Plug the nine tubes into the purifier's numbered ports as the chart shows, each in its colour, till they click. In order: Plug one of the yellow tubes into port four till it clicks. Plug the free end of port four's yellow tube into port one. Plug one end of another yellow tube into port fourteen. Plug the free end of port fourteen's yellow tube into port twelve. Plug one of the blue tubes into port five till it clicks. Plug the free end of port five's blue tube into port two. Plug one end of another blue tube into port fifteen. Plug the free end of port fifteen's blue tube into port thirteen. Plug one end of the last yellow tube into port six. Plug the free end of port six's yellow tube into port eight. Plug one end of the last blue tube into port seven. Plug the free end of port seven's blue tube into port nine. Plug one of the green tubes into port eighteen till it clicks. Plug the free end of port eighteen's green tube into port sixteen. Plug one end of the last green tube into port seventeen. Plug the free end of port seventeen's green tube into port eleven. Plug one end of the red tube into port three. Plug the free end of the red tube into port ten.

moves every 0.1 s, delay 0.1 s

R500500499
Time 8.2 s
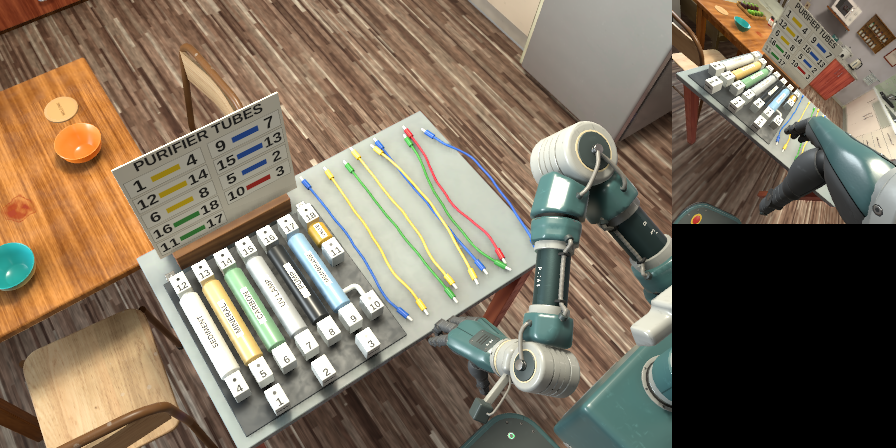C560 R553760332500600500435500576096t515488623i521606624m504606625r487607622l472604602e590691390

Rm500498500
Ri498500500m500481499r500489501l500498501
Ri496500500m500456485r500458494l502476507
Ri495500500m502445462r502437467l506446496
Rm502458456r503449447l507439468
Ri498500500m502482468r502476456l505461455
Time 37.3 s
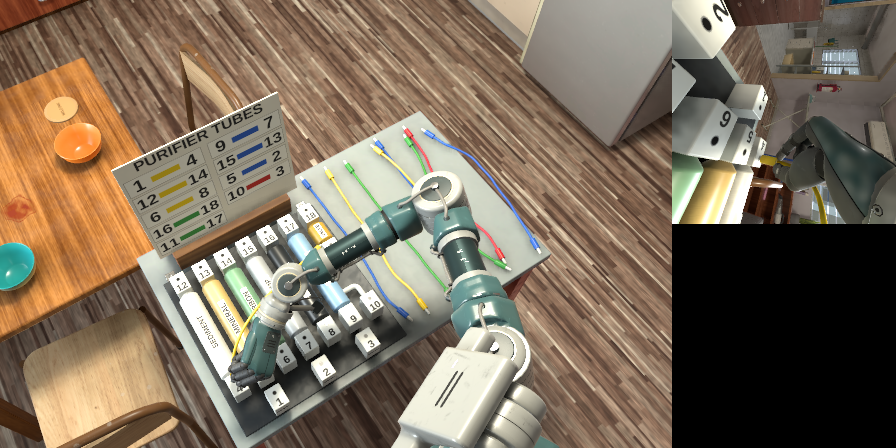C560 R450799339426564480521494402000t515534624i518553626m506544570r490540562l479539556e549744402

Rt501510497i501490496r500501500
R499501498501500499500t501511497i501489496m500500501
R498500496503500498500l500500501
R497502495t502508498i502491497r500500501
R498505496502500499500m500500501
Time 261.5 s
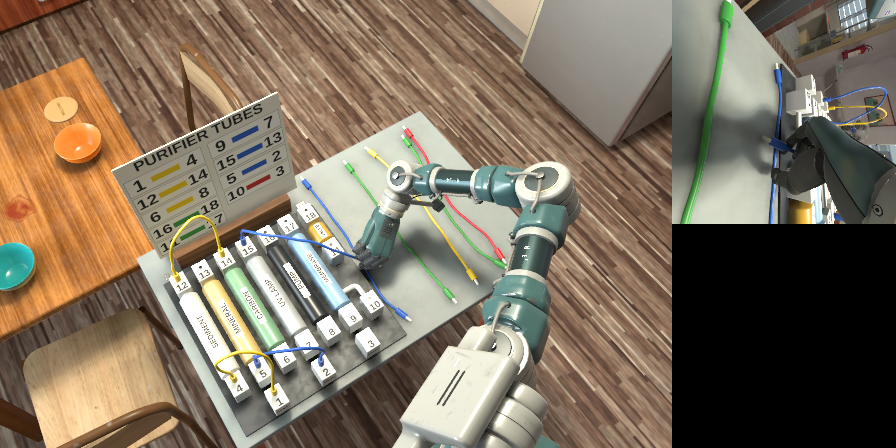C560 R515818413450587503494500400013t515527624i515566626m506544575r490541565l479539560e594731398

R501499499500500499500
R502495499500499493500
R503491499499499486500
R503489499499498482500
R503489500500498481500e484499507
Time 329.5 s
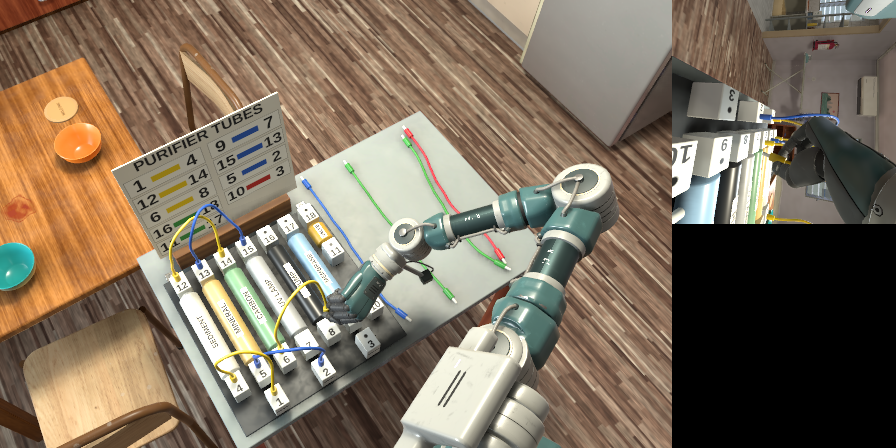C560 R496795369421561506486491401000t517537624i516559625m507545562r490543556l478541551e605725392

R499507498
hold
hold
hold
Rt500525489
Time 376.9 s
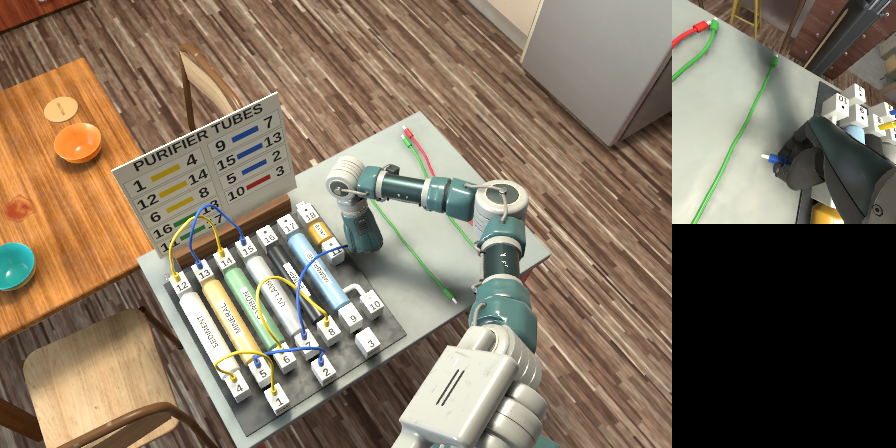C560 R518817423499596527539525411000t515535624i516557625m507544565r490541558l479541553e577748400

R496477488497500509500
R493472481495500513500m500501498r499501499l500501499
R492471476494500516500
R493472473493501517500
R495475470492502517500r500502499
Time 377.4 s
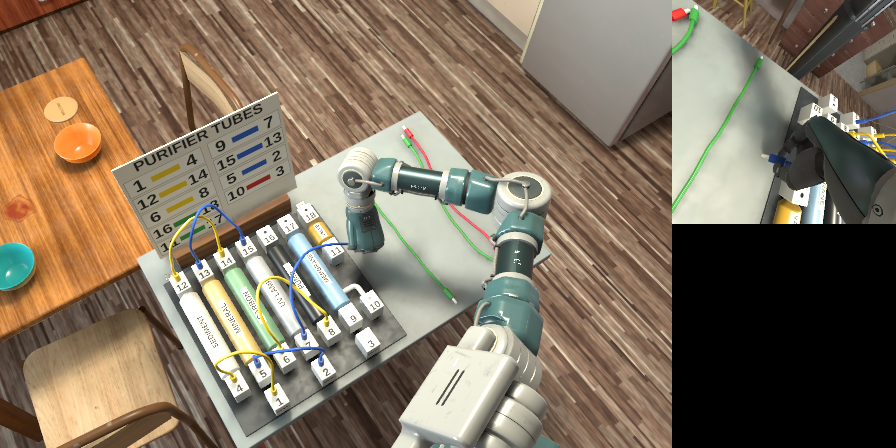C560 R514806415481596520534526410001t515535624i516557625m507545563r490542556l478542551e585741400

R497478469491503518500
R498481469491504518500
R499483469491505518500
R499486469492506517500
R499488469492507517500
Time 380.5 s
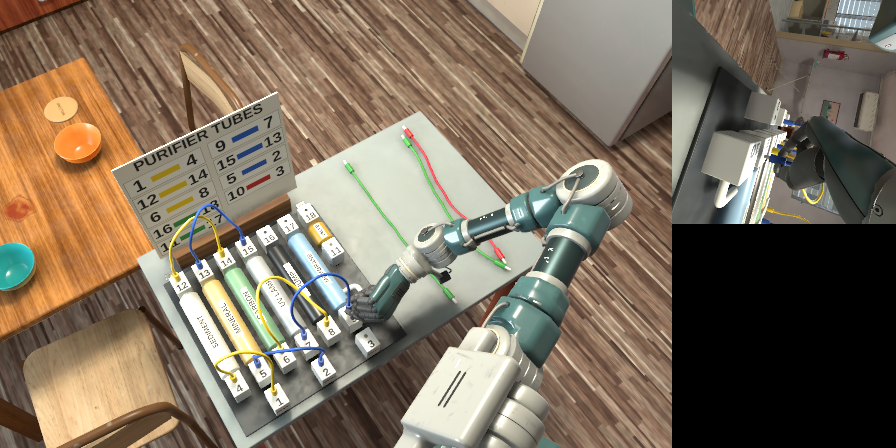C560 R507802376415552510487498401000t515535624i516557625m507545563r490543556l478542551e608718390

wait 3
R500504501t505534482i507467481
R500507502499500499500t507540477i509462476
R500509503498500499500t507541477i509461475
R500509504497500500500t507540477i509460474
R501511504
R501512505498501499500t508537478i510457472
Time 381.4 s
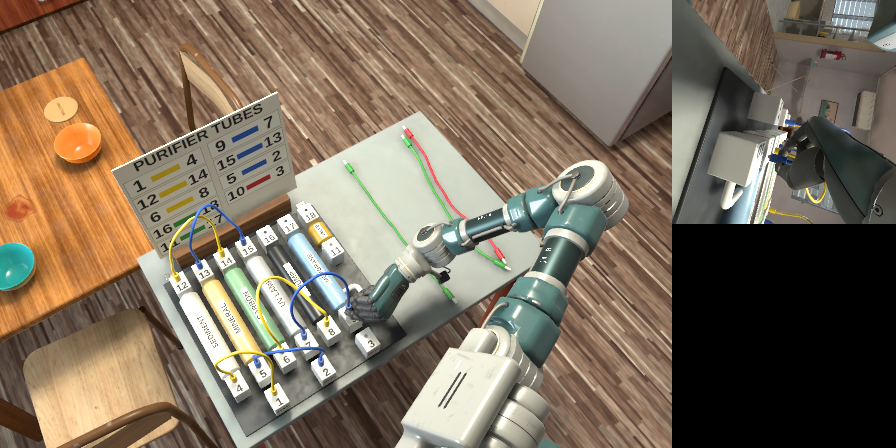C560 R507804376415552508488495401000t513540622i516560625m507545563r490543556l478542551e606721391

R500513505498501499500t509534480
R500514505498501499500t510535479i510456473
hold
hold
hold
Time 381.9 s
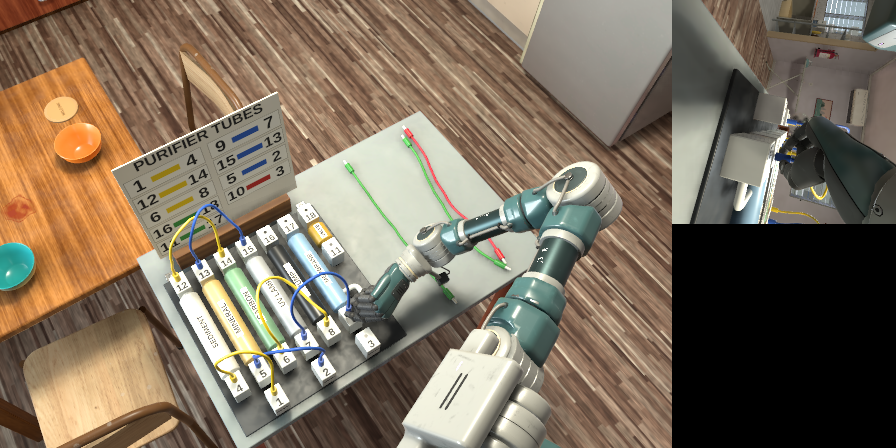C560 R507806377414551506487491401000t509543621i515563626m507545563r490543556l478542551e605722392

hold
hold
R500502501
R500497499
R500496499
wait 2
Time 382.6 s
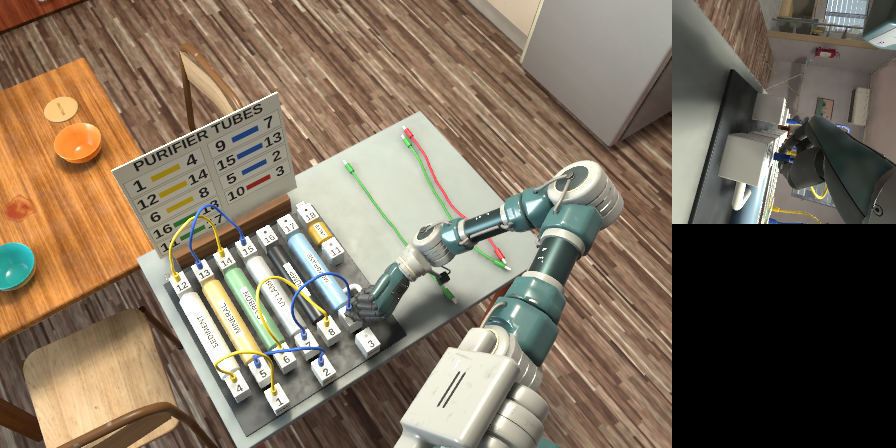C560 R507806377415552507487491401000t511543621i515563626m507545563r490543556l478542551e606721391

hold
Rt508533480
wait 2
R500500499t504518492i504474490
Rt501500500i500499500
R500501500t500499500i499501500
Rt499499500i497502500
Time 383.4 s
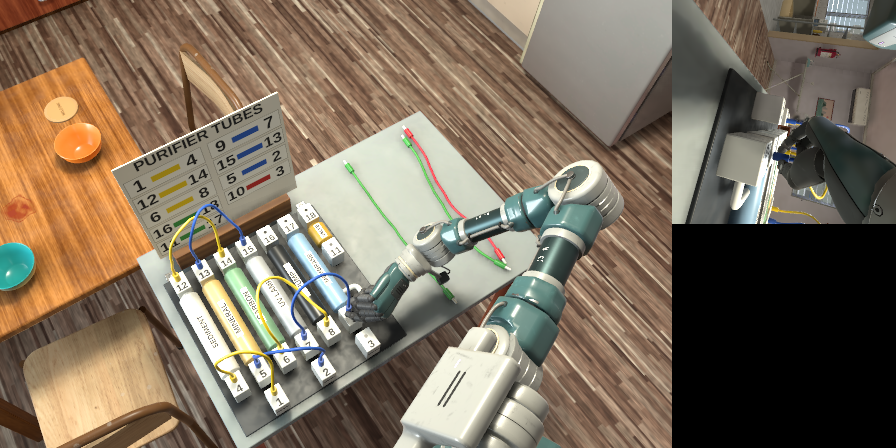C560 R507805377415552507487492401000t512541622i518564627m507545563r490543556l478542551e605721391

R500501499t500499499i499501499
R502499498t500500499i499499499
R510492499499498500500t501493501i500503499m500500502r500499501l500499501
R519483501498496501500t502491502m500499506r500499502l500500503
R522477511496490503500t503490503i500502500r500498506l500498505
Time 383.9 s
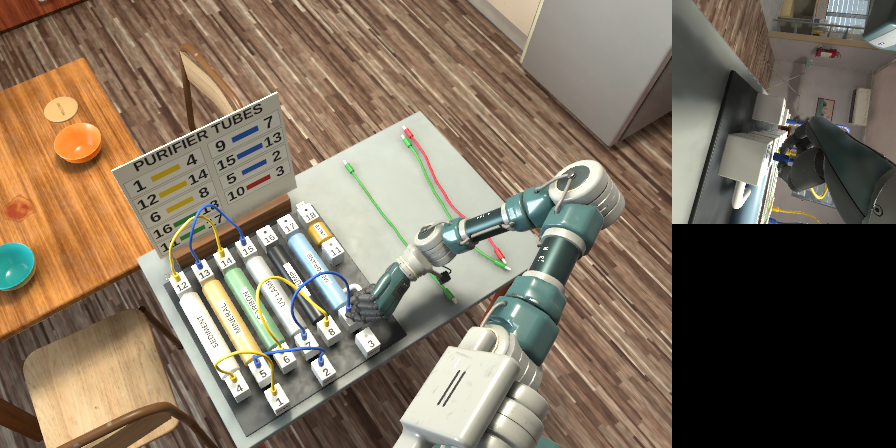C560 R509804378415552505488491401004t511537622i515567626m507544564r490543556l478541552e608718390

R517477521495485504500i500498500m499500506r500499504l500499503
R504483533497482504500t502496501m499500506r500497504l501498505
R492489540501481505500m500500502r500499505
R484495544505481505500m500500502l501499503
R482498545509482504500m500500502
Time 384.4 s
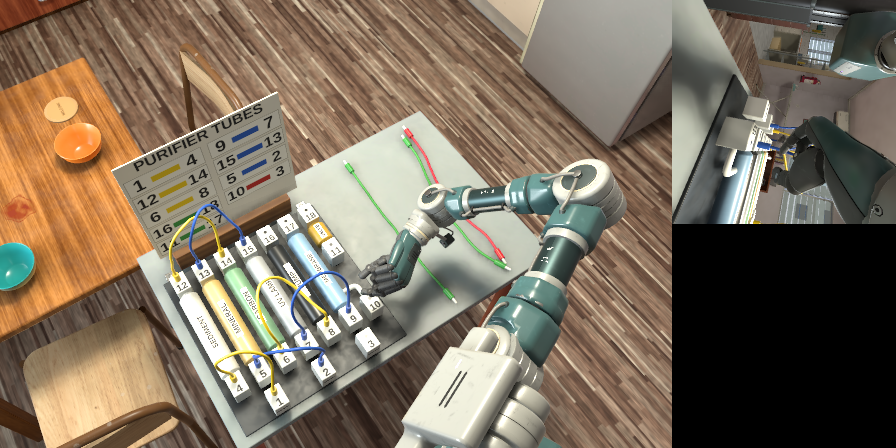C560 R513795391413546480516488402011t515529624i516567626m506544572r490540564l479539558e602724394

R482501543512483503500l500500501
R483501540514485503500r500500501
R485502537515486502500
R487502536517487501500e467514510
R488502533518488500500e467509510
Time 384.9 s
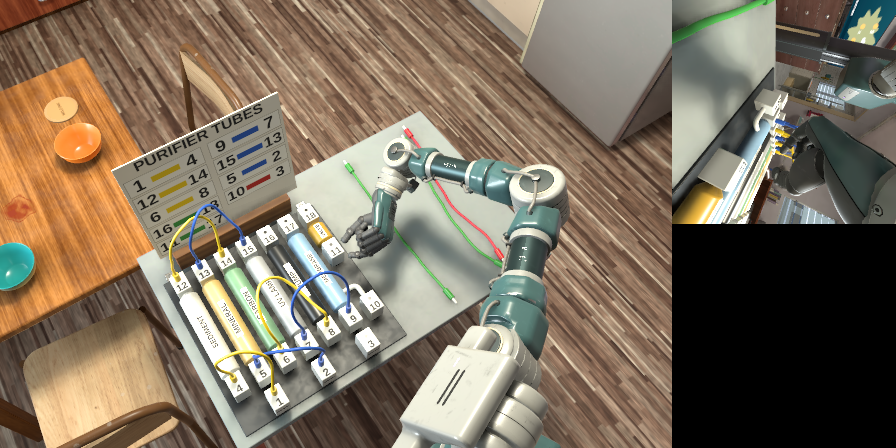C560 R506796412419548467543510410011t515528624i516566626m506543574r490540566l478539560e586736400

R490501531518488500500
R492502529518489499500
R493502528518489499500
R494502526518490498500
R496502524519490497500
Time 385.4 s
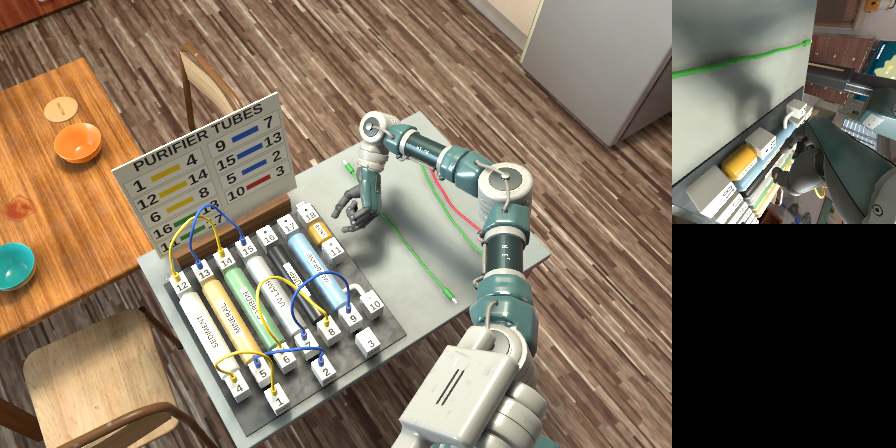C560 R502798428426559467560534428011t515528624i516566626m506543574r490540566l478539560e574738403

R497501523519490497500
R498501522519490497500
R498501520518490497500
R499502519518491496500
R500502518518491496500
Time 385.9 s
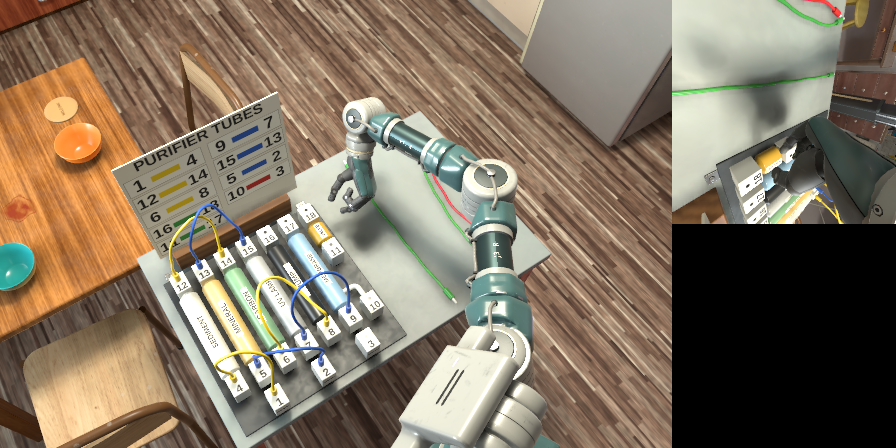C560 R500799440435571475573550453011t515528624i516566626m506543574r490540566l478539560e568736404

R501502518519491496500
R502502517519491495500
R502501516518491495500
R502501515518491495500
R503502515518491494500
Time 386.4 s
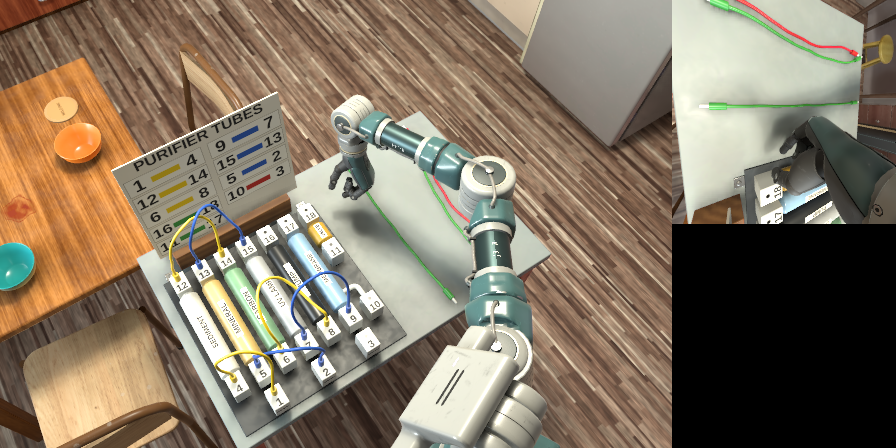C560 R501801450444582490582554482011t515528624i516566626m506543574r490540566l478539560e568735404

R504503514518491494500
R504502514518491494500
R505502513518491494500
R506503512518491493500
R506504511518491493500
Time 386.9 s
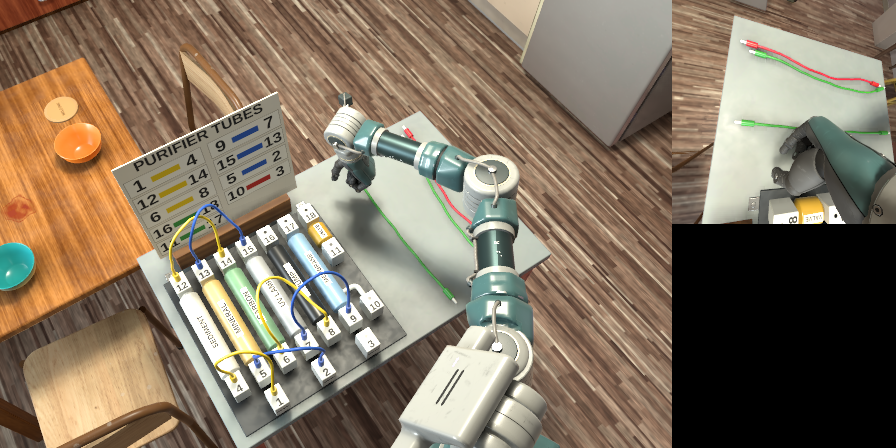C560 R503803459453588508588546512011t515528624i516566626m506543574r490540566l478539560e570734404

R506504511518491493500
R506504511518492493500
R507505511518492493500
R507506510517491493500
R508507510517491492500
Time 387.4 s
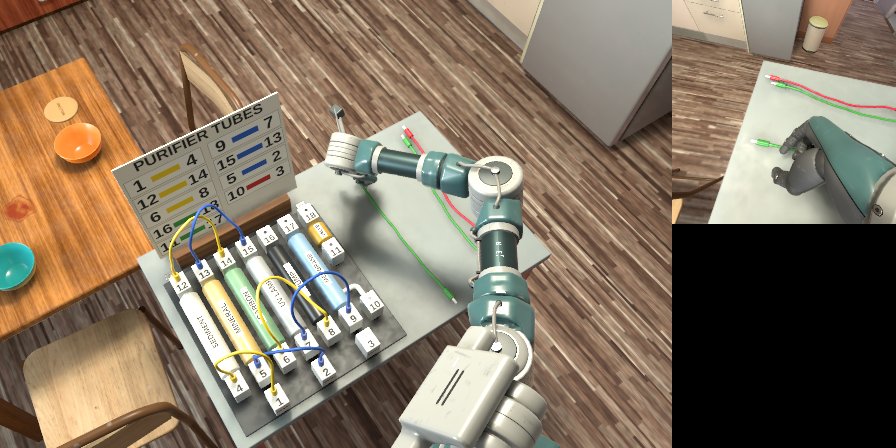C560 R507806466461587529589527538011t515528624i516566626m506543574r490540566l478539560e573735403

R507508509517492492500
R507510509517492492500e497505500
R504514510514493493500e493507500
R502516510511495495500e490509500
R501512506e492507500
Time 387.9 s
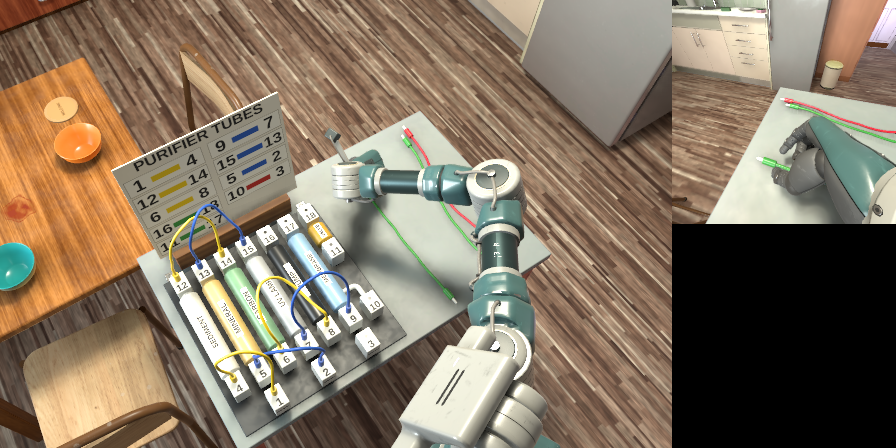C560 R510811473467582547584503554011t515528624i516566626m506543574r490540566l478539560e571738403

Re496503500
R501499499501500500500
hold
hold
R500499499
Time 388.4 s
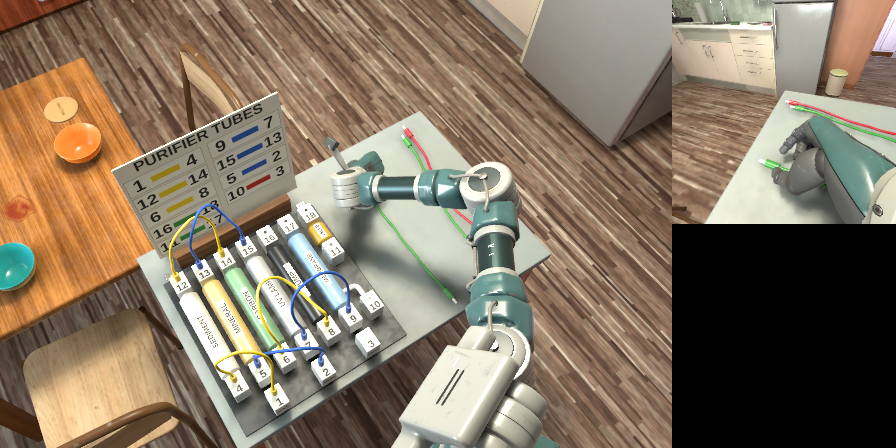C560 R510814474468581549583500555011t515528624i516566626m506543574r490540566l478539560e571739403

hold
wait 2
R498506501500503500500
R496513502500505500500
R495515503500504500500
R497510503
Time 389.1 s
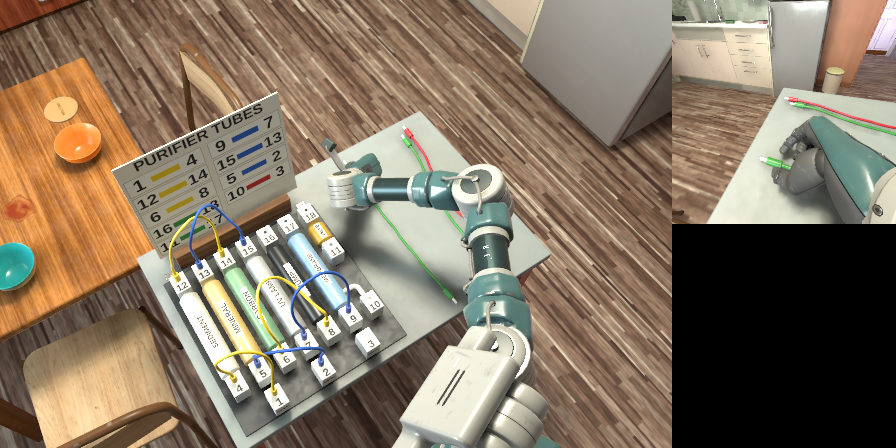C560 R509818475470581550586500551011t515528624i516566626m506543574r490540566l478539560e566741403

R498506503
R499504501
hold
Rt500499501
Ri499499500
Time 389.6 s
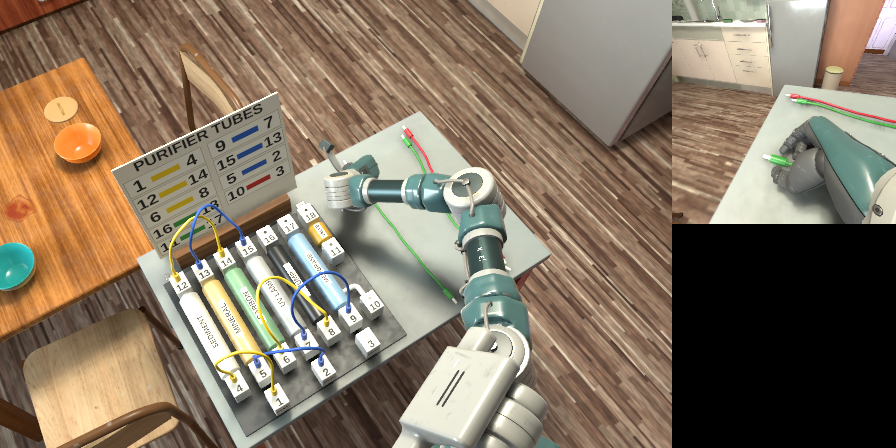C560 R508820476470581551586500551011t516529624i515566626m506543574r490540566l478539560e564742403

hold
Rt499498501
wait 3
R500501499t499503500i500496500
Rt499506500i500494500
Ri500493500
Rt499508498i501493498
R500500498t500517494i503484494m500500498r500500498l501500498
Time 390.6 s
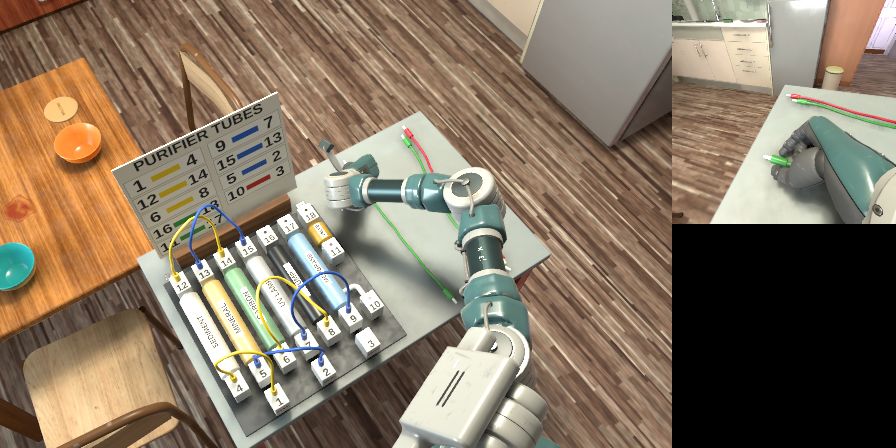C560 R508820477470581551586500551004t516533625i515561626m506543574r490540566l478539560e564742403

Rt501517494i503484494m500500497r500500497
Rt499511497i501491498m500500497l501501497
Rt500513496i502488496m500500497r500500497
R501498499t500515495i502487495m500500497r500500497l501500497
R499497502t500512496i502490496m500500497r500500497l500500498
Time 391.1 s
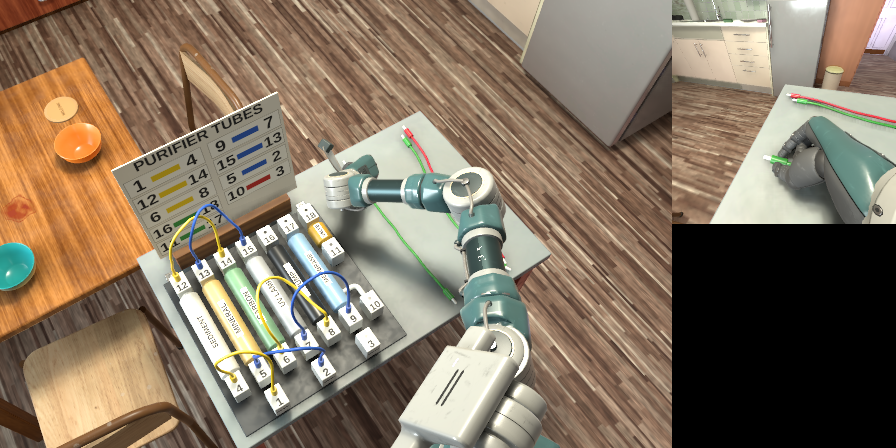C560 R508820476470581551586500551000t516536624i516557625m506544570r490540562l479540556e564742403

R492497512t500506498i500496499m500500497r500500497l500500498
R484497523500499500500t501504499i500498500m500500497r500501498l500501498
R480498529i500497499
R481498529500499500500m500501500r499502500l500501500
R486498520t500503499i500497499m500500501l500500501
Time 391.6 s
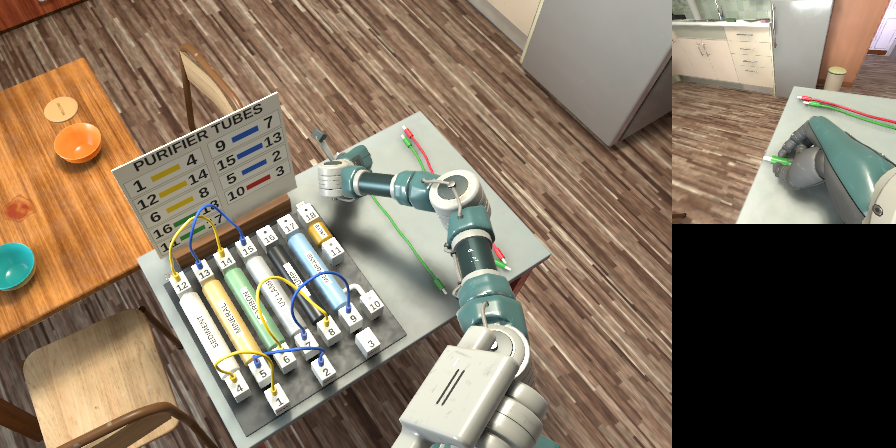C560 R502819486470581550586500552001t516535624i516559625m506544566r490541559l479541553e552746402

R493498511501499500500i500498499m500500502r500500502l500499502
R498499503m500499502
Rt500502500i500498500
R500500499t500501500i500499500m500500499r500501499l500501499
Rt500499500i500501500l500501499
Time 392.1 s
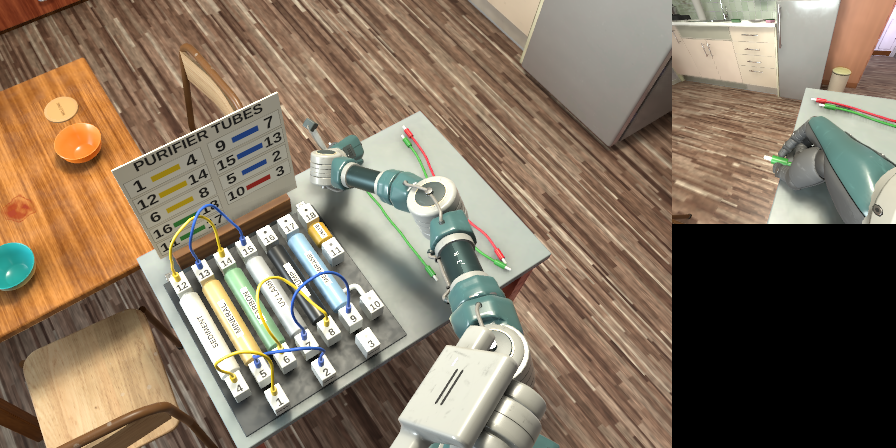C560 R499819491469581550585500553001t516535624i516559626m507543569r490541561l478540555e547747401

Rt500499500
R501499498t500498500i500502500
Rt500497500i499503500
hold
Rt500498500m500500502r500500502l500500501
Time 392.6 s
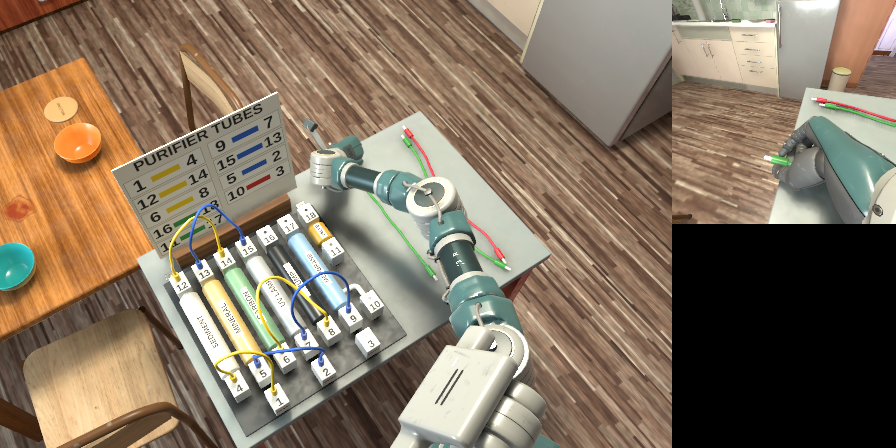C560 R499820491469581550585500553005t515532625i515562625m507544567r490542560l478541554e547747401

Ri500501500r500498503l500500502
Rt500499500m500500502r500499505
Rm500500502r500499503l500500502
R500499498m500500502r500500502
R500500498m500500502r500500502l500500502
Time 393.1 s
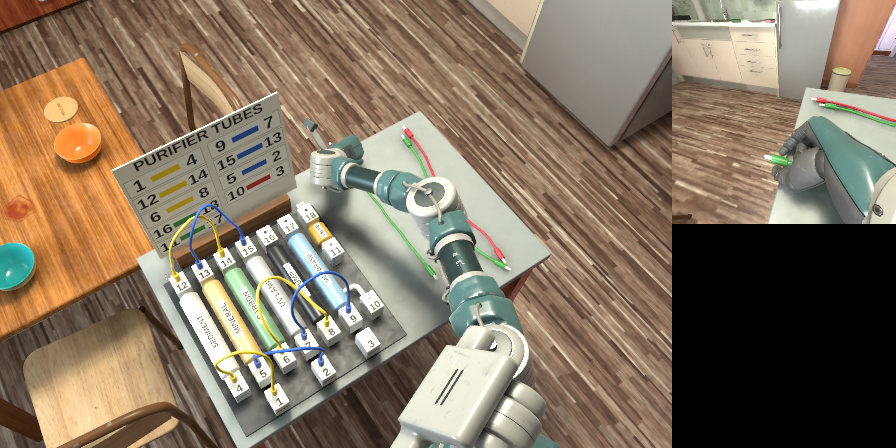C560 R499820491469581550585500553008t515531624i515563625m507544570r490540564l478541557e547747401

Rm500500502l501498503
R501500498m500500502
R501499498m499500502l501499501
Rm499500502
hold
Rm500500501
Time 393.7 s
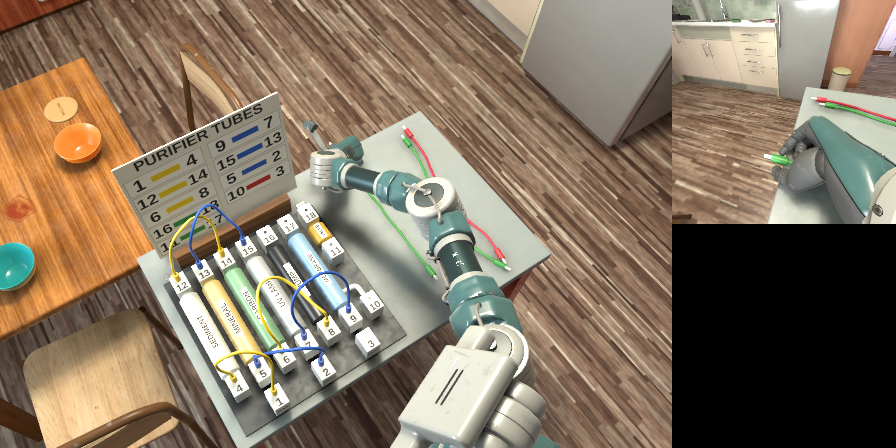C560 R499820491469581550585500553008t515531624i515563625m506543574r490540566l479539560e547748401

hold
Rt500503499i500497499
R501498498t501507498i501493498m500500499r500500498l500500499
Rt500505500i500496500m500500501r499500500l499500500
Rl500500501
R501499497t500502499i500498499m500500501l501500500
Rt501512495i502488495m500500497r500500497l501500498
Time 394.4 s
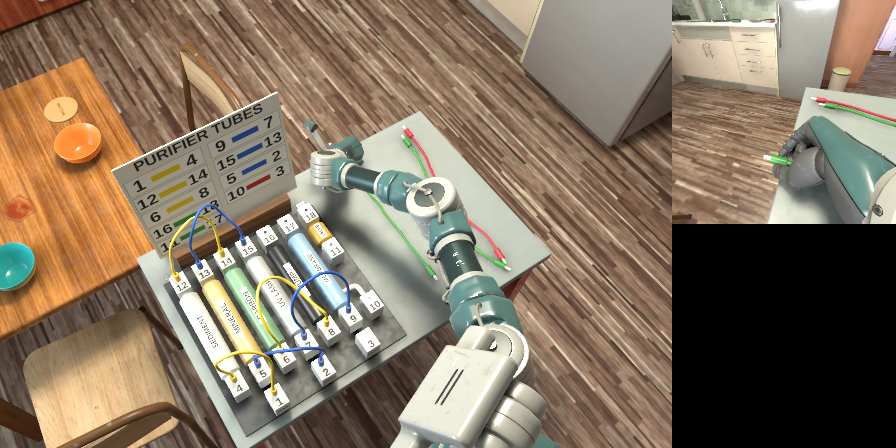C560 R499820491469581550585500553002t516535624i516560625m506543575r489540566l479539560e547747401

R501499498t502520491i504479491
Rt502521491i504480491m500500497l501500497
Rt502521492i504479491m500500497r500500497
Rm500500497l501500497
Rm500500497r500500497
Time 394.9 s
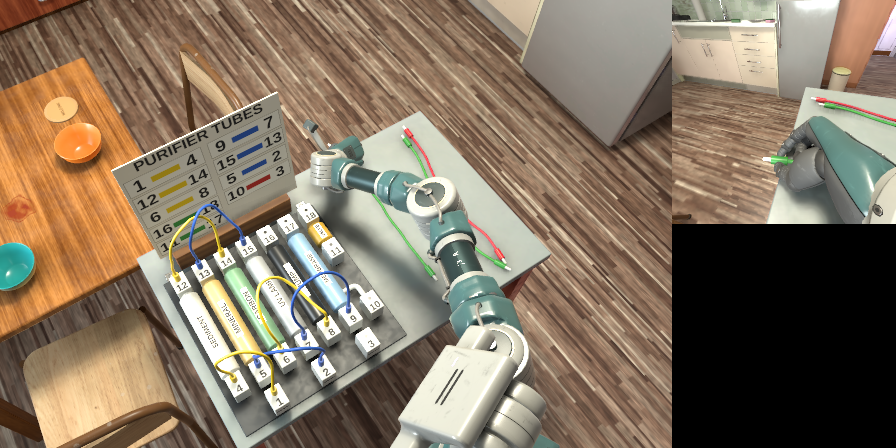C560 R499820491469581550585500553000t514536623i516557624m506544570r490540562l479539556e547747401

Rt504521491m500500497r500500497l500500498
Rm500500497l500500498
R500498498500500501500i504480491m500500497r500501497l500501498
R501492497499502504500
R501484495497505508500m500500497l500501499
R501475494496508512500
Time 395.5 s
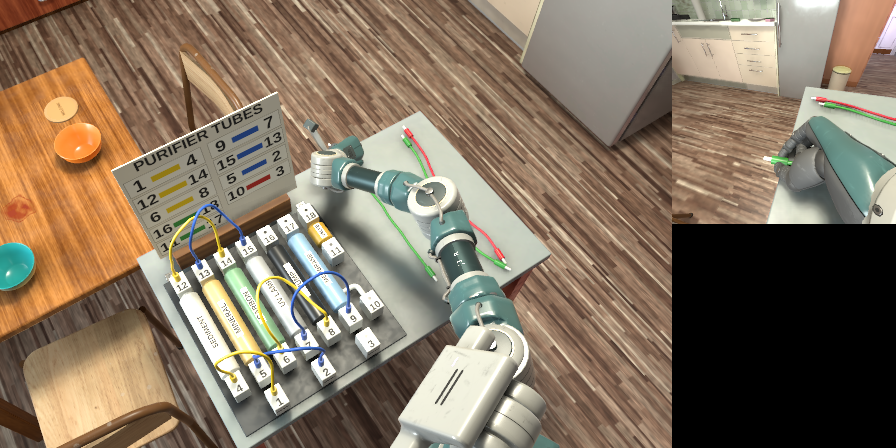C560 R499818490467580550586503551000t514536623i516557624m506544565r490540558l479540552e550746402

R499472492494509515500m500501498r500501499l500501499
R498472492493509516500
R497474491492509517500
R498476490492509517500t505521491r500501499l500501499
R498478489491509517500
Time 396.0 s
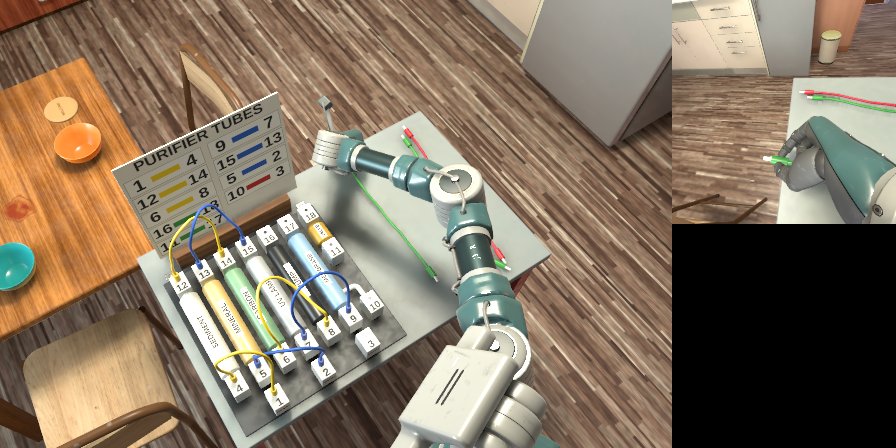C560 R497807487456576547588528537000t514536623i516558624m506545563r490541557l478541551e557740403

R498480487490508516500
R498482486489508516500
R499483486489507516500
R499484486488507516500
R499485485487506515500
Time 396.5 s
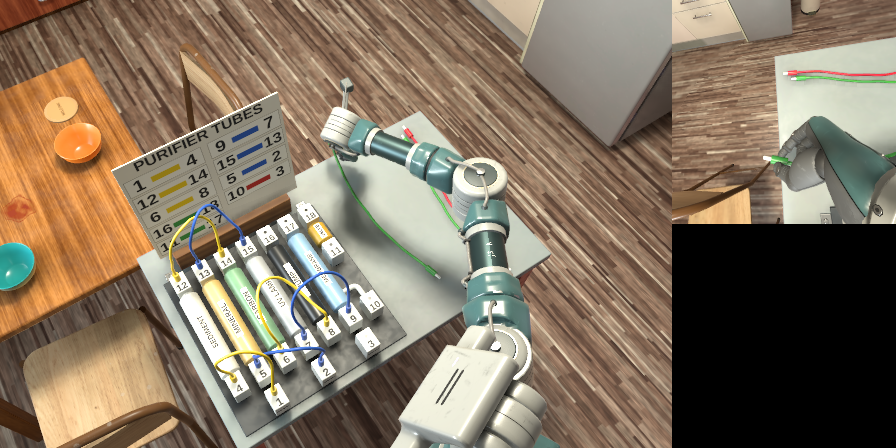C560 R496796481440568542579560515000t515536623i516558624m506545563r490542556l478542551e568736404

R499486483487506515500
R499488482486506514500
R500490482485505514500
R500491482485505513500
R500491482485505513500
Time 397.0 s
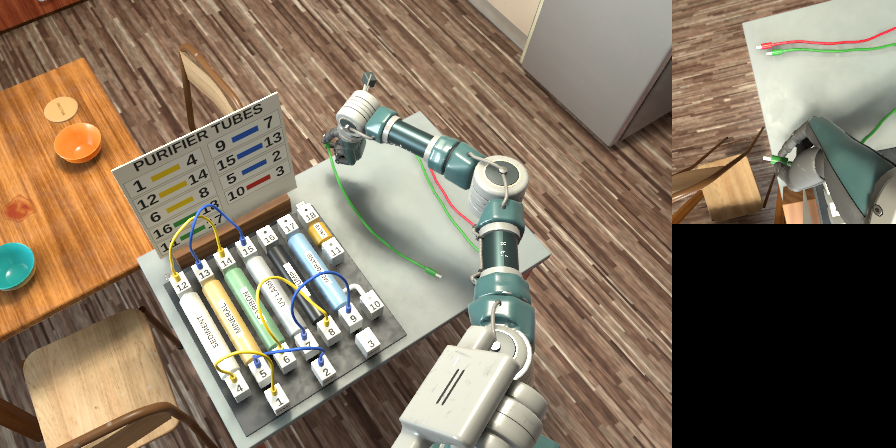C560 R495790473428561533561578490000t515536623i516558624m506545563r490542556l478542551e575734403

R500492481484505512500
R500494481483504512500
R500495480482504511500
R501495480482504510500
R500496480482504509500
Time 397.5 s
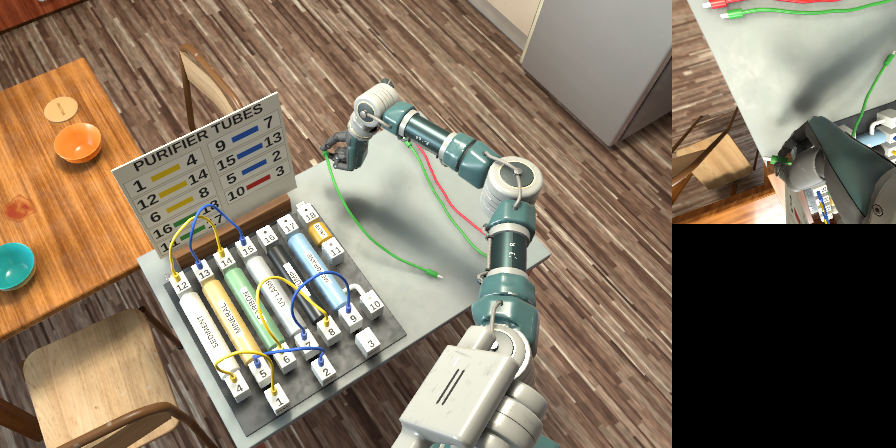C560 R494787463418553523543582462000t515536623i516558624m506545563r490542556l478542551e580734402

R500497481481504508500
R500498481481504507500e498500501
R499499481481504506500
R499499481481505505500
R499500481480505504500
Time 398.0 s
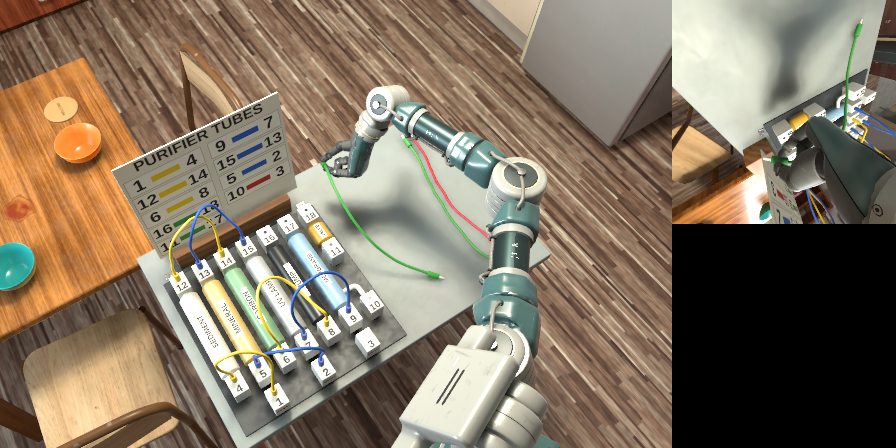C560 R493786454413548513529569434000t515536623i516558624m506545563r490542556l478542551e580734402

R499500482480506503500
R498501483480506503500
R497502484480506502500t505521491r499501500
R497502485481506501500
R496502485481507500500
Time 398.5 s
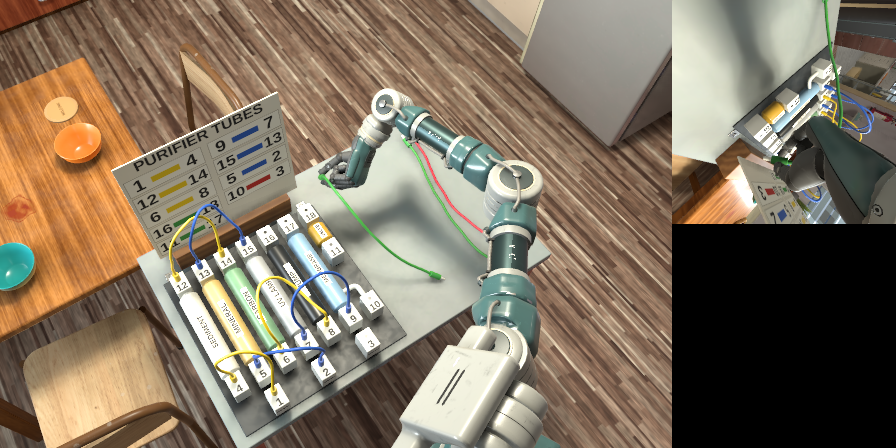C560 R492787446412547505518543411000t515536623i516558624m506545563r490542556l478542551e579737402

R496502486481508499500
R495503488481508498500
R494503490481508497500t502522491i503479491
R492504491482509496500
R492506493482510496500
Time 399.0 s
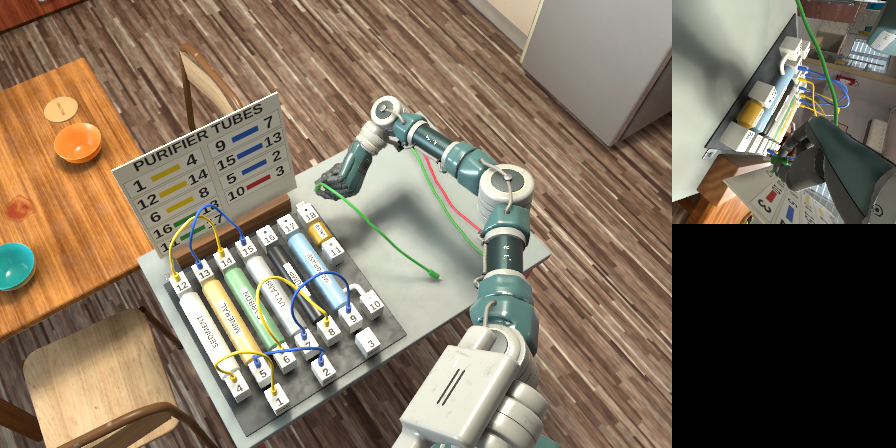C560 R490788440414551501505510401000t515537623i521557624m506545563r489543556l478542551e576740402

R490508494483510495500
R489512496484510495500
R487517498488508495500t505509496i497492496
R488521499492506497500t505508497
R492514499t503489507i494511506m500499511r501497510l501497509
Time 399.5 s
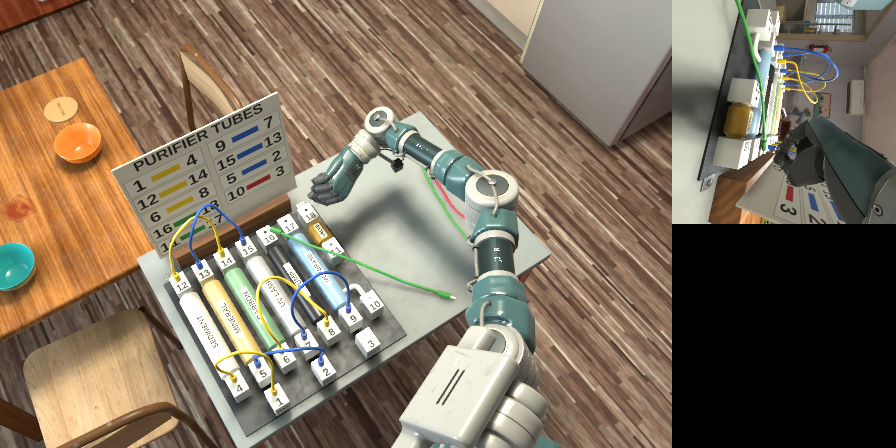C560 R484795439419559500489484402000t513553617i523542619m506545563r489543556l478542551e569746402

Rt502487508i494512507
R501499498500500500500t502490506i494509505
Rt505493504i497503502
Rt507497502i499501501m500500499r500501499l500500499
Rt507497501m500500497r500500497l500500498
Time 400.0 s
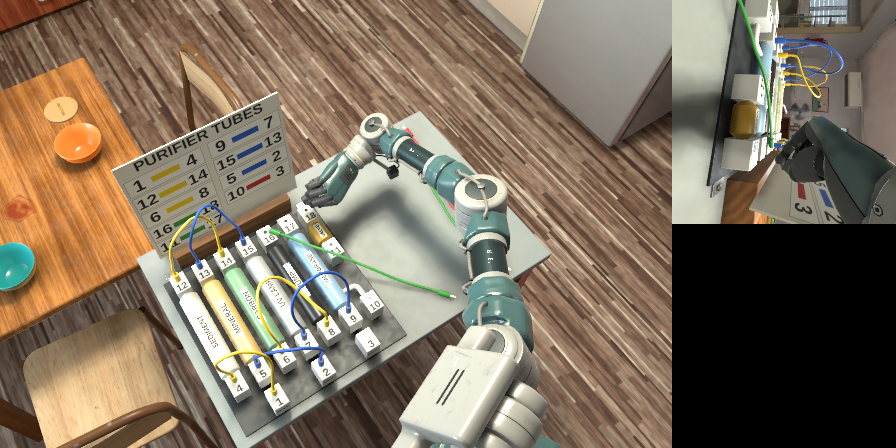C560 R483798439419559500487482402000t508548622i518547624m506544574r490540566l479539559e567747402

Rt506498501i500502501l501500497
Rt506497501i501502501m500500497r500500497
Rm500500497l500501498
Rt505496502i501503501m500500499r499501499
Rt505496502m500500501r499501500l500500501
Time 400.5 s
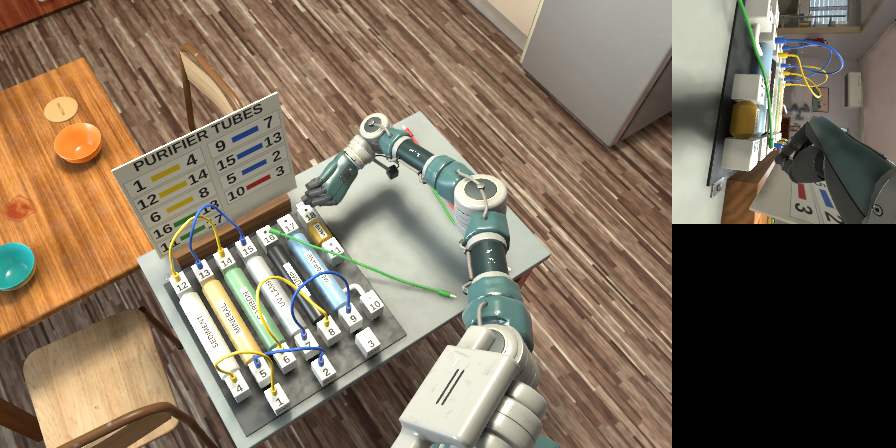C560 R483798439419559500487482402000t509548621i519547624m506544569r490540562l479540556e567747402

Rt504495502i500504501m500500502r500500501
Rm500500502r500500502
Ri501505501m500500502r500500502l500500501
Rt504496501l500500501
Ri501505502
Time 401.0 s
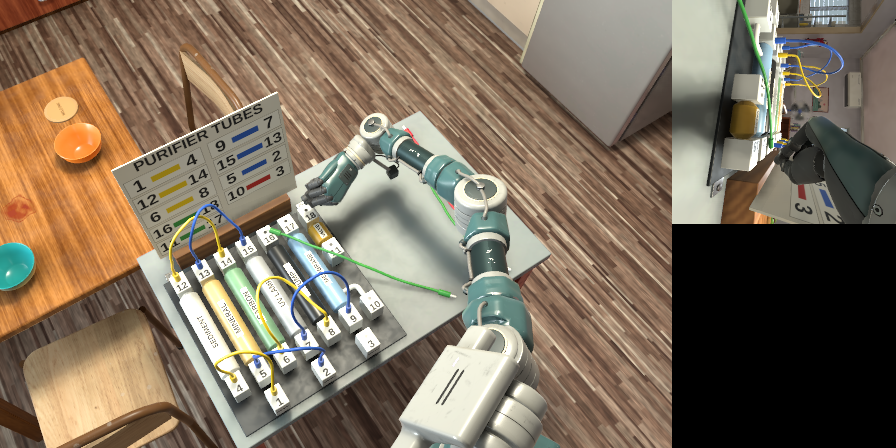C560 R483798439419559500487482402000t509547621i520546624m506544572r490540564l479539557e567747402

Rt503497501
Rt503498500i501503501m500500499r500500499l500500499
Rm500500498r500500498
Rl501500498
R501494497505497500500t502495502i500506502l501500499
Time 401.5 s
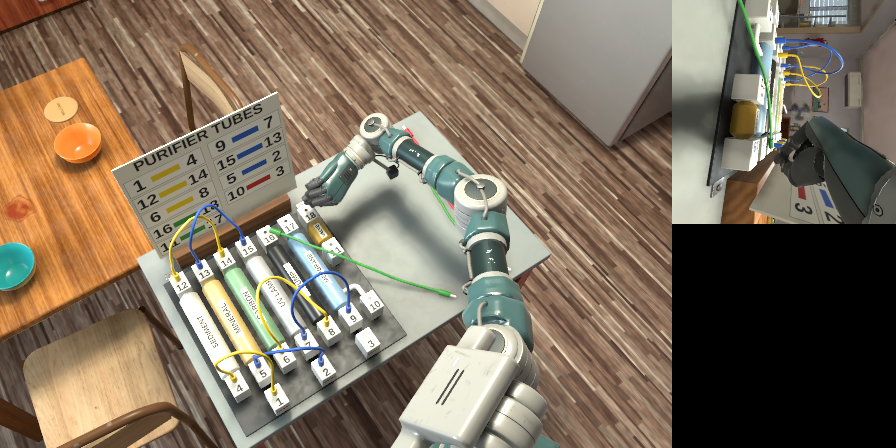C560 R483798439419559500487482402000t509547620i521546624m506544570r490541563l478539557e567747402

R501488495511492499500t502487503i500513504m500500502r500500502l501500501
R500486494515489498500t502481503i499519504m500500504l500500502
R498488493516488498500t502484501i498516501
R497492492516488498500t501491501i497510500r500500502l500500502
R497494492516488498500t502497501i498505499
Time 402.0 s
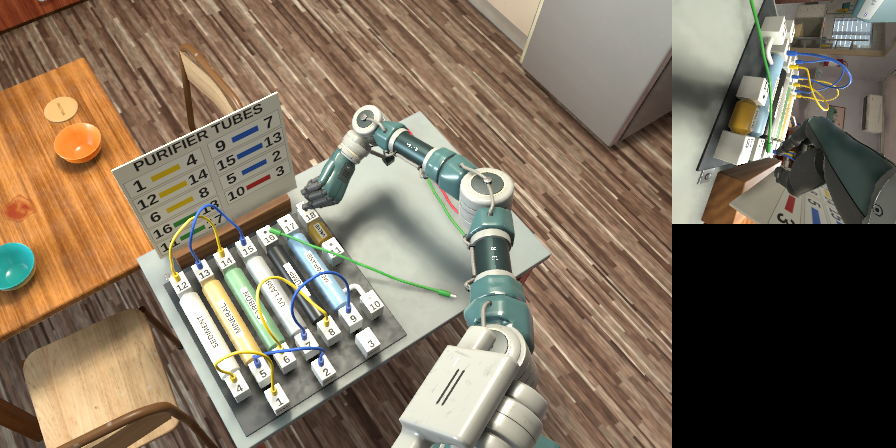C560 R482793437421561500505506400011t512528623i519565628m506544574r490540565l479539558e569742403

R497495492516488498500i498501499
R496495491515487498500
R496496491515487497500i498499499
R496497491515487497500t501501500
R496498491515487497500
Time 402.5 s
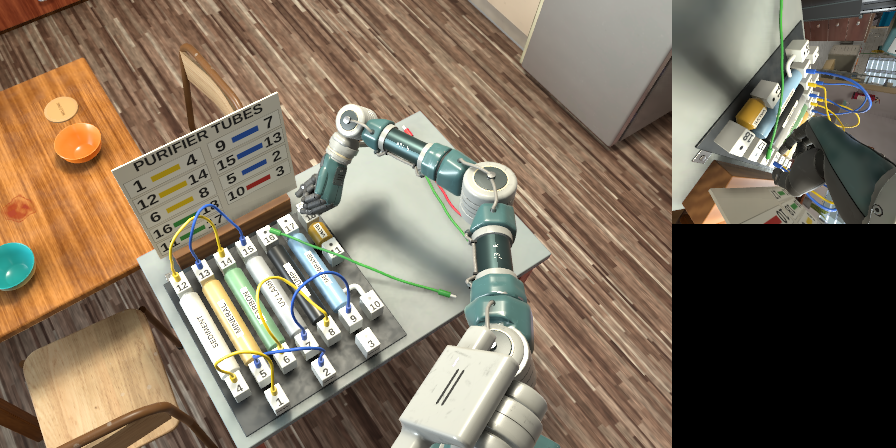C560 R480792433423564500527531409012t513528624i516565626m506544574r490540566l479539559e569738403

R497498491515487498500
R496498491515487498500t501501501i499499499
R497499492515487497500
R497499492515487497500
R497499492515487497500
